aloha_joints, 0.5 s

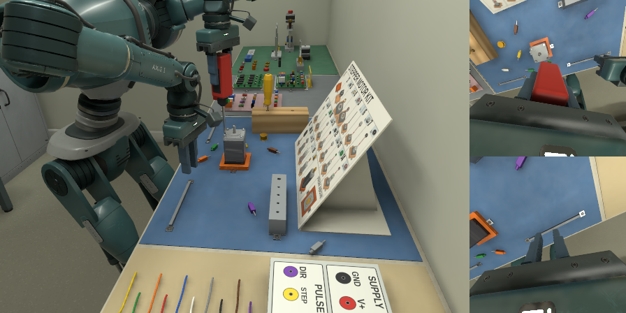R joints 105 35 -120 127 87 -67 89, 326 -123 111, -1 -1 -100, 0 -100 1, 22. L joints 106 31 -89 122 107 -90 76, 328 70 264, 0 -1 -100, -25 -97 1, 42. Torso joints 391. Base. Camera 713 -721 516, -36 80 -48, 92 39 -5
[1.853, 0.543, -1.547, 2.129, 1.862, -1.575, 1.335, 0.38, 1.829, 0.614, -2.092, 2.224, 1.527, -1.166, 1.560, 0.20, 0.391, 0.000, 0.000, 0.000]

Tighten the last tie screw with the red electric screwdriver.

[1.835, 0.545, -1.563, 2.135, 1.835, -1.561, 1.336, 0.29, 1.829, 0.614, -2.091, 2.220, 1.529, -1.166, 1.556, 0.20, 0.391, 0.000, 0.000, 0.000]
